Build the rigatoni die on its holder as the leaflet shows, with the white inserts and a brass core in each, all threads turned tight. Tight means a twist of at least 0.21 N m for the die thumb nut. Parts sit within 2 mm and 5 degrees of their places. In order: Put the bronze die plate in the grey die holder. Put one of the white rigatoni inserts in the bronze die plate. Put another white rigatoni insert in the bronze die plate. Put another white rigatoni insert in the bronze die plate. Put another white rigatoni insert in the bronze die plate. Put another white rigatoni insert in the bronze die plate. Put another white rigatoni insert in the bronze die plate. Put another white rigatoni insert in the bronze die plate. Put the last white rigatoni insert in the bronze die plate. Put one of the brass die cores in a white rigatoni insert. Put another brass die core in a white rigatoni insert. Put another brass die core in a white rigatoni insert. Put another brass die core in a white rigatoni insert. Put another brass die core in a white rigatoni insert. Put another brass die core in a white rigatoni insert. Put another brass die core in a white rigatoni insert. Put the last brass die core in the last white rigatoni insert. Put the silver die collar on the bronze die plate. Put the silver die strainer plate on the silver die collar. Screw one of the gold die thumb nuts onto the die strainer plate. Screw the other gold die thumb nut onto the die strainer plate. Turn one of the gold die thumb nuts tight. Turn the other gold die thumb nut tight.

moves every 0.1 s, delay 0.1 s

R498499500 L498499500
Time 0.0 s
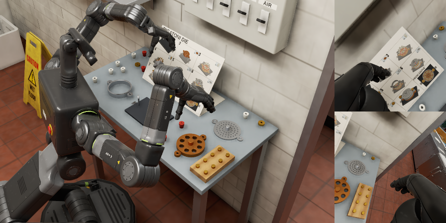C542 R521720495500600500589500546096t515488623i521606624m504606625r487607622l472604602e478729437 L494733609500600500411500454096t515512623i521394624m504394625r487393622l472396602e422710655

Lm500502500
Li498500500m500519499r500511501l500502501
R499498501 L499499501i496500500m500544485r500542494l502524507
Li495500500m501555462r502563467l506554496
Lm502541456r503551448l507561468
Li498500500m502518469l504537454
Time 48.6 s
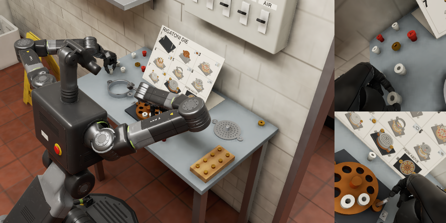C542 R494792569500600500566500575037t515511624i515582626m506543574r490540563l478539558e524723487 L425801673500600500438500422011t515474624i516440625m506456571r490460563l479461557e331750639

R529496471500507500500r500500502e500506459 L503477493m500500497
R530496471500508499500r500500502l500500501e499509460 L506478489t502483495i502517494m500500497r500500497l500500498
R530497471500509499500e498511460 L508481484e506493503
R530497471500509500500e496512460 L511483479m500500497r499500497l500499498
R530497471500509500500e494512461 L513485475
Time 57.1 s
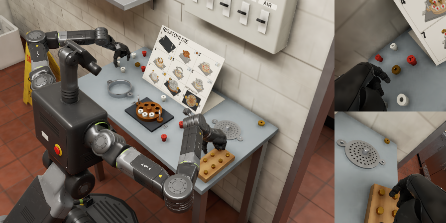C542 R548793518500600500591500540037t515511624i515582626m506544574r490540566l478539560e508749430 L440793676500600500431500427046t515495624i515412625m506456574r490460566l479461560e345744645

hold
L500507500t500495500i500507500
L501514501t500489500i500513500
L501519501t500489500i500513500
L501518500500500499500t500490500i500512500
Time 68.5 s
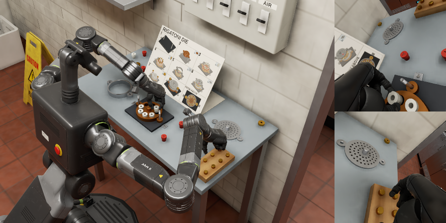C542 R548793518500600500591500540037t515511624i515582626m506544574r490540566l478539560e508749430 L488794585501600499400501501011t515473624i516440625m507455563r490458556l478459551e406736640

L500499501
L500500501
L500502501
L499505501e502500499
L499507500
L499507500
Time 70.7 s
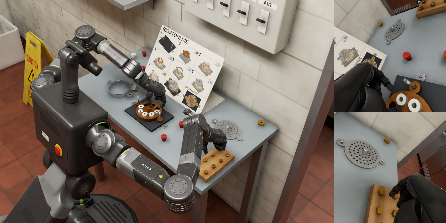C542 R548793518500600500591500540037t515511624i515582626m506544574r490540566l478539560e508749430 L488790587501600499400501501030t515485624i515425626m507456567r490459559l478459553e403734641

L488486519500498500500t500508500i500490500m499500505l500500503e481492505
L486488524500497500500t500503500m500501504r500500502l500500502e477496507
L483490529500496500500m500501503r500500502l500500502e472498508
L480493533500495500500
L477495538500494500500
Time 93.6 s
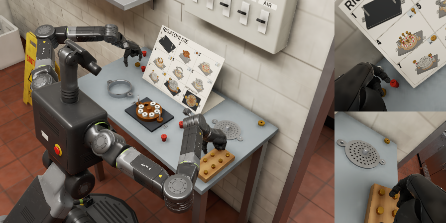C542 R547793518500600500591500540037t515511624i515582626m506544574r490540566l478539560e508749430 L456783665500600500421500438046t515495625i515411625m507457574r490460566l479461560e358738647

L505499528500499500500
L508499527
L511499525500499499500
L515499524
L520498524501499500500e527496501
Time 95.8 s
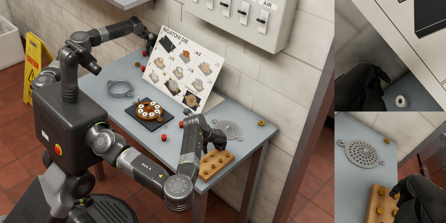C542 R548793518500600500591500540037t515511624i515582626m506544574r490540566l478539560e508749430 L483793701500600500424500435046t515495625i515411625m507457574r490460566l479461560e397745645

L497514502t500493500i500510500
L497519502499499500500t500489500i500513500e501507500
L498518501t500490500i500512500e501505499
L499515500t500491500i500512500
L499509499t500491500i500511500
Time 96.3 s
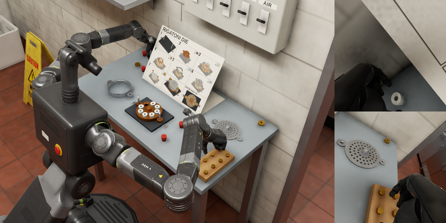C542 R548793518500600500591500540037t515511624i515582626m506544574r490540566l478539560e508749430 L482800702500600500425500434030t515486625i515424625m507457574r490460566l479461560e397748645

L499504499t500491500i500511500
Lt500490500i501510500
Lt500488500i500505500
Lt500494500i500501500
Lt501495498i501507498m500500499r500500499l500500499
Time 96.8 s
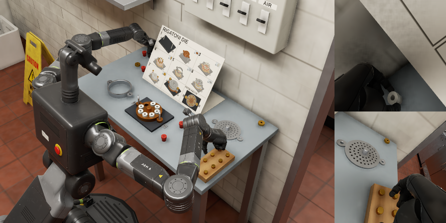C542 R548793518500600500591500540037t515511624i515582626m506544574r490540566l478539560e508749430 L482803702500600499425500434011t515474625i515438626m507457574r490460566l479461560e397749645

L499498500t501490496i502515495m500500497r500500497l500500497
L499493500t502486495i503519493l501500497
L498485499t502484495i503516494m500500497r500500497
L497479498t502482495i503517494m500500497r500500497l501499498
L494476496m500500497r500500497l500500498
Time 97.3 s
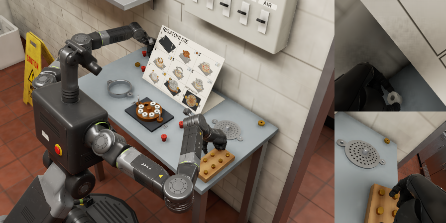C542 R548793518500600500591500540037t515511624i515582626m506544574r490540566l478539560e508749430 L482800702500600499425500434010t515473624i516440625m507457571r490460563l479461557e397748645

L490479493m500500497r500500497l500500498
L487482489500499500500m500500497r500500497l500500498
L484486485500497500500
L481489482500496500500m500500497r500499498l500499498
L478494481500495500500e471490503
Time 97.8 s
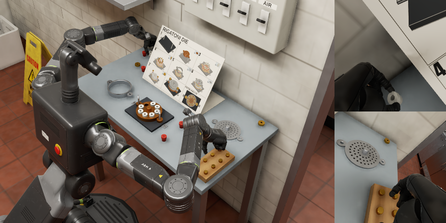C542 R548793518500600500591500540037t515511624i515582626m506544574r490540566l478539560e508749430 L476790697500600500427500432010t515473624i516440625m507457567r491460559l479460553e385742648

L478497480499495500500
L482498479499495500500m500499498r499499499l500499499
L486499477499495500500
L489498475500494500500
L490499472500493500500m500499499r500499499l500499499
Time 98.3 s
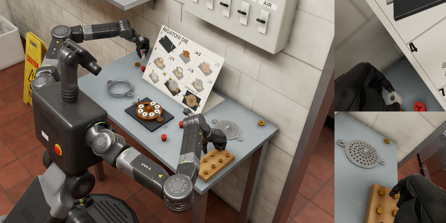C542 R547793518500600500591500540037t515511624i515582626m506544574r490540566l478539560e508749430 L468789687501600500433500426010t515473624i516440625m507456564r490459557l478459552e374739648

L493499468500493500500
L495499465499492500500e497494499
L498499462499491501500t503482495r500498499e504492499
L500498459500490501500e507492499
L502499454500488501500e515491498
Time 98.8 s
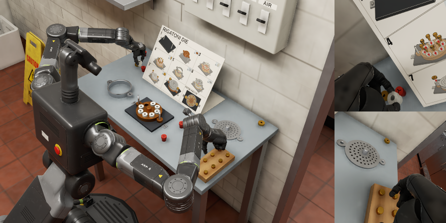C542 R548793518500600500591500540037t515511624i515582626m506544574r490540566l478539560e508749430 L464789670501600500444500417011t515473624i516440625m507455563r490458556l478458551e370737648

L504498451499487500500e522489497
L506499448499486500500
L507501449500486501500
L510498447500486500500
L510498446499487500500e543489489
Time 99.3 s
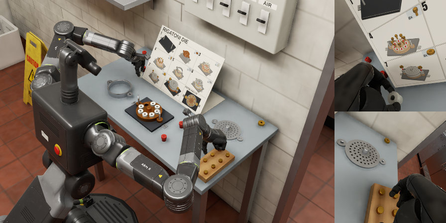C542 R548793518500600500591500540037t515511624i515582626m506544574r490540566l478539560e508749430 L467789645500600500465500407011t516473624i516440625m507455563r490457556l478458551e382732646

L509499446499488500500
L509499446500488501500
L509500446499489501500e548488477
Re501499500 L509502449499491500500e544477471
L508503456500494500500e536477471
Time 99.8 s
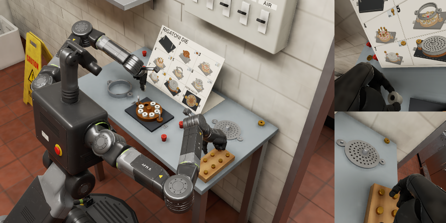C542 R548793518500600500591500540037t515511624i515582626m506544574r490540566l478539560e508749430 L472789614500600500488500401011t516473624i516440625m507455563r490457556l478458551e410724635

L506505464500497500500e529489477
L503507476e520498485
L501509487e512505494
L500505495499500500500e506504497
hold
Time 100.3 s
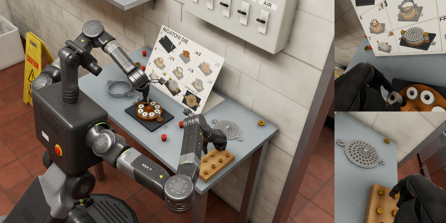C542 R548793518500600501591500540037t515511624i515582626m506544574r490540566l478539560e508749430 L475793600500600500492500400011t516473624i516440625m507455563r490457556l478458551e419722628

L499499500
hold
hold
L499500501
L499501502
L498503501
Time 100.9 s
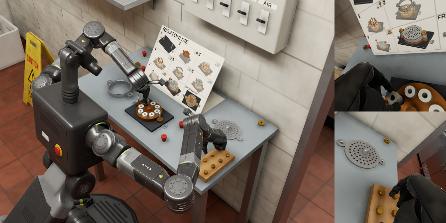C542 R548793518500600501591500540037t515511624i515582626m506544574r490540566l478539560e508749430 L475793600500600499492500400011t516473624i516440625m507455563r490457556l478458551e419723628

L498505500
L499507500
L499508500
L499508500
L499507500
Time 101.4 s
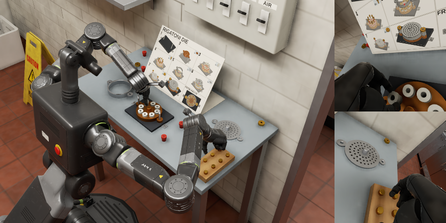C542 R548793518500600500591500540037t515511624i515582626m506544574r490540566l478539560e508749430 L475797600500600499492499400011t516473624i516440625m507455563r490457556l478458551e420725628

L498505500
hold
hold
R499504501t500503500i500498500 L499499500t501486497i502513496
R499510502499500500500t500508500i500492500 L499498500t500495499i500504499
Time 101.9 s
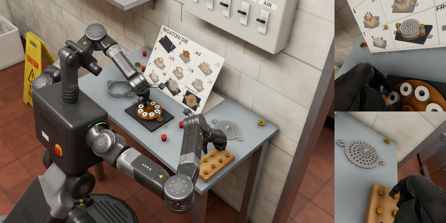C542 R548793518500600500591500540037t515511624i515582626m506544574r490540566l478539560e508749430 L475799600500600500492500400011t516473624i516440625m507455563r490457556l478458551e420726628

R499514501t500512500i500489500 L499497500t500501500i500499500
R499514501t500511500i500488500 L499496500t500501500i500499500
R499510500t500510500i500486500 L499493500t500502500i500499500
R499506500t501509500i501486500 L498490500t500502500i500498500
R499502500t500510500i500492499 L497489502t500505500i500493500m500500502r500501501l500501501
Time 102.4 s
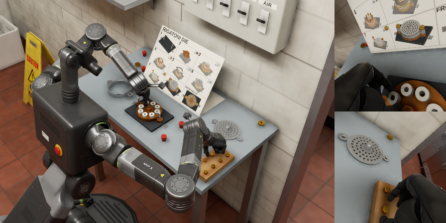C542 R548799519500600499591500540017t515524624i515568626m506544574r490540566l478539560e509749431 L475798600500600500492500400014t515475625i516438626m507455563r490457556l478458551e420725628

R498501500t500505500i500496499 L495490503t500510500i500487500m500499504r500501502
Rt500504499i501492498m500500499l500500499 L491493507t500514500i500483500m500501506r500502506l501502505
R498499500t501508497i502486496m500500497r500500497l501500497 L487496511t500512500i500485500m499500506r500501504l500501503
R499493500t502514495i503481494 L482497516500504500500t500506500m499501505r500502506l501501506e478495512
R499485500t502515495m500500497r500500497l501501497 L480498517501509500500m500501505r500501505
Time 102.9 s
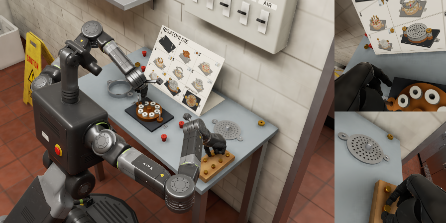C542 R548800519500600500591500540004t515532624i516558625m506544573r490540565l479539559e509749431 L472794603500600499492499400036t515489625i516420626m507455569r490459560l478460555e416723631

R498475500t502517494m500500497r500500497l501500497 L480498515501513499500l501501504
R497471501m500500497l500500498 L482499513500514499500
R496473503t502516495m500500497r500500497l500500498 L485498513500514500500m500500501r500500501
R494477506 L486499512501514500500
R491481510500499500500i503483493m500500497r500501497l500501498 L487499511501515500500
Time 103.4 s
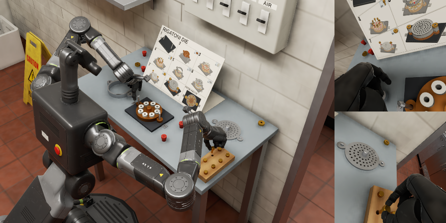C542 R547789519500600500591500540003t515532624i516557626m506544568r490540560l479539555e509747432 L463793611501600500471500404040t515491625i516416626m507456574r490460565l479461559e400722639

R487483513500498500500 L487499510500515500500
R483485518500497500500 L487499510500514500500
R479487521500497500500m500500497r499501498l500501498 L487499510501514499500e468502507
R476491525500496500500 L488499510501515499500
R473493528500495500500 L488499510500515499500
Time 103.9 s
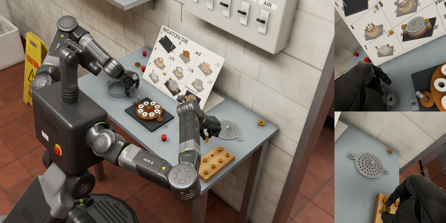C542 R540781527500600500590500544003t515532624i516557625m506544565r490541557l478541552e513742437 L457793616501600501447501415040t515491625i516416626m507456574r490460566l479461559e384724644

R469496533500494500500i503484494m500501499r500502499 L487500510500514500500
R465497536500493500500 L487499510501514500500
R463498538500491500500 L487500511501514499500
R463498540500490500500e511477542 L486500511500514499500
R461499541500490501500e509477547 L484500511500515499500
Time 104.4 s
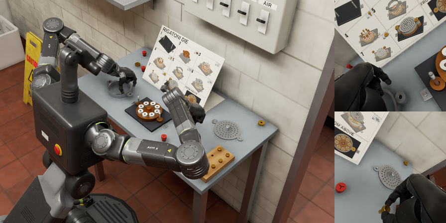C542 R525780544500600500584500554004t515532624i517557626m506545563r490543556l478541551e520732453 L451794622502600502427503432040t515491625i516416626m507456574r490460566l479461559e366729646

R461499541500490500500e506478549 L484500513500515500500
R461499540501490500500e503482550 L482502515500513500500
R462499541501490500500e500483551 L481503516500510500500
R462499541501490501500 L483504514
R462499540500490501500 L486507511500502500500
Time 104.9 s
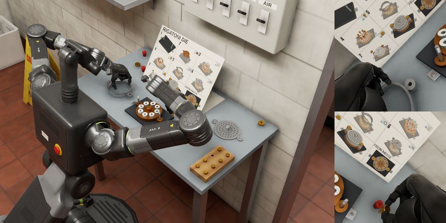C542 R505780567500600499573500568004t515532624i517557626m506545563r490543556l478541551e523721479 L443795629503600501413503452040t515491625i516416626m507456574r490460566l479461559e346736644

R463499540500491500500 L491507507
R464500538501492500500e488492549 L495507503
R466502535501493500500e487494544 L498504500
R470503530501494500500e486498540
R475505526501495500500e488502534
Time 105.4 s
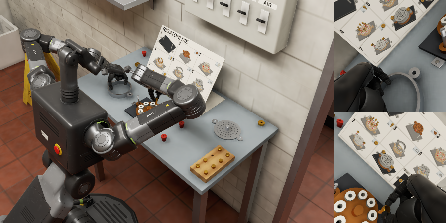C542 R485781589500600499561501580004t515532624i517557626m506545563r490543556l478541551e517716510 L439799633503600501412503453040t515491625i516416626m507456574r490460566l479461559e340740642

R479507522501497500500e489504530
R483511517e491505525
R487513512501499500500e493507520
R493514507e496506513
R496513503
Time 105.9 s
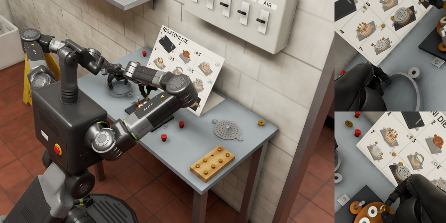C542 R476786599500600500557500582004t515532624i517557626m506545563r490543556l478541551e513718521 L439799633503600501412503453040t515491625i516416626m507456574r490460566l479461559e340740642

R499507500
hold
hold
hold
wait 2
R501499497t503516495i502483493l500501500 L501499498
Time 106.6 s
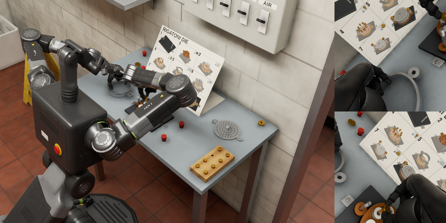C542 R475789600500600500557500582004t515532624i517557626m506545563r490543556l478541551e513720523 L439799633503600501412503453040t515491625i516416626m507456574r490460566l479461559e340740642

hold
hold
hold
hold
R500500499
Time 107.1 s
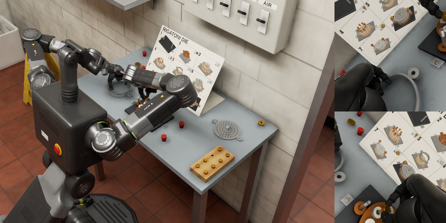C542 R475789600500600500557500582004t516532624i516557625m506545563r490543556l478542551e513720523 L439799633503600501412503453040t515491625i516416626m507456574r490460566l479461559e340740642

R500500500
R500501499501500499500
R499502498
R499504498501500499500
R500505499
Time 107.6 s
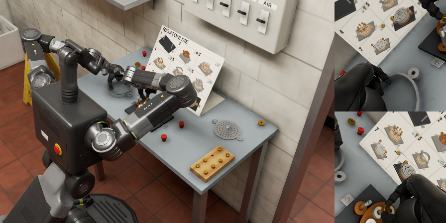C542 R475791600501600501557499582004t516532624i516557625m506545563r490543556l478542551e513720523 L439799633503600501412503453040t515491625i516416626m507456574r490460566l479461559e340740642

R500505498501500500500
R500505498
R500504499
R500505499
R500505499
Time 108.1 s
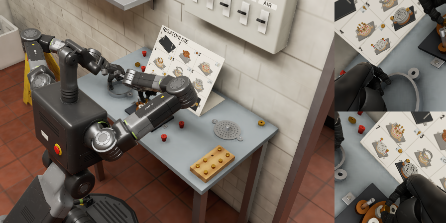C542 R475794600502600502557498582004t516532624i516557625m506545563r490543556l478542551e513722524 L439799633503600501412503453040t515491625i516416626m507456574r490460566l479461559e340740642

R500505498t501515495
R500505498
R500504499
R500502499
hold
